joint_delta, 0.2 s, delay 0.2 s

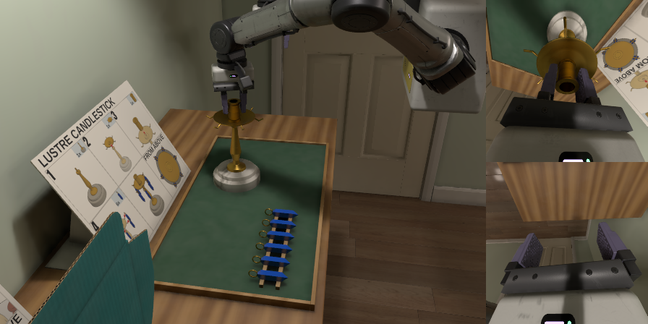R joints 100 17 -79 94 -80 101 -20, 494 -3 287, 2 3 -100, 99 15 3, 94. L joints -42 138 32 99 -57 67 141, 527 331 224, 0 0 -100, 95 31 0, 33. Torso joints 384. Base. Camera 286 1350 676, 18 -84 -50, -98 -20 -3

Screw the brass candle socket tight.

L456456583501443552032468 B500500500
